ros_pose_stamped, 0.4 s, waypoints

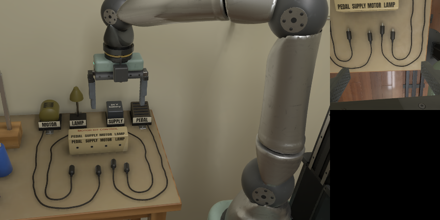R 362 -224 243, 0 0 -100, -100 -7 0, 110. Camera 425 537 701, -20 -82 -53, -98 19 8
pose: {position: {x: 0.3622, y: -0.2240, z: 0.2432}, orientation: {x: 0.730, y: -0.683, z: 0.001, w: 0.001}}
gripper: {position: 0.1100}

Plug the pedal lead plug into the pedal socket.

pose: {position: {x: 0.3636, y: -0.2216, z: 0.2418}, orientation: {x: 0.713, y: -0.701, z: 0.001, w: 0.001}}
gripper: {position: 0.0960}
